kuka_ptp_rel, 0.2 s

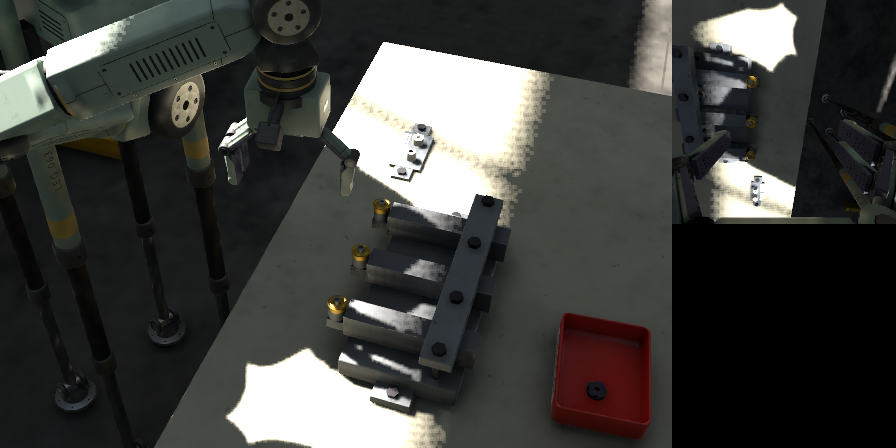R joints 74 115 -54 115 -50 107 115, 554 -34 206, 0 0 -100, -86 -51 0, 120. Torso joints 584. Base. Camera 1134 -553 895, -50 51 -70, 72 70 0

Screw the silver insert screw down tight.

END
